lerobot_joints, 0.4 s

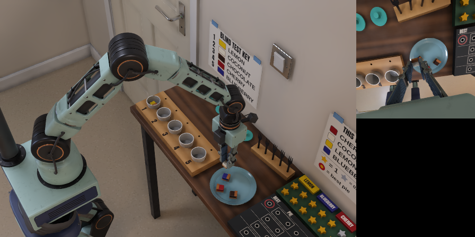R joints 28 37 5 97 -5 46 -25, 508 -209 909, 1 -1 -100, 8 -100 1, 22. Torso joints 363. Base. Camera -136 -929 2164, 36 57 -74, 83 -56 -2
{"j1.pos": 27.7, "j2.pos": 36.6, "j3.pos": 5.4, "j4.pos": 97.3, "j5.pos": -4.6, "j6.pos": 45.6, "j7.pos": -24.9, "grip.pos": 16, "t1.pos": 362.6, "forward.pos": 0.0, "left.pos": 0.0, "turn_left.pos": 0.0}

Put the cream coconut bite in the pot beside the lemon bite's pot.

{"j1.pos": 19.0, "j2.pos": 32.5, "j3.pos": 1.5, "j4.pos": 103.1, "j5.pos": -1.2, "j6.pos": 43.9, "j7.pos": -4.7, "grip.pos": 16, "t1.pos": 362.6, "forward.pos": 0.0, "left.pos": 0.0, "turn_left.pos": 0.0}
